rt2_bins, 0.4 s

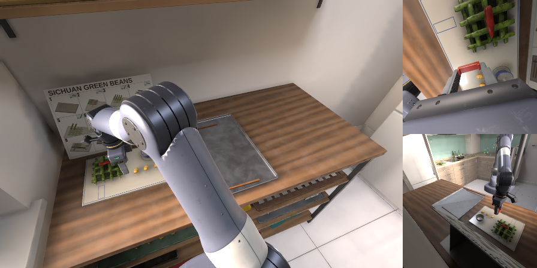R 521 270 89, 0 -1 -100, 100 3 0, 50. Base. Camera 20 130 674, 68 -22 -70, -30 -95 0

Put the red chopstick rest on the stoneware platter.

0 103 191 117 128 128 128 153 128 128 128
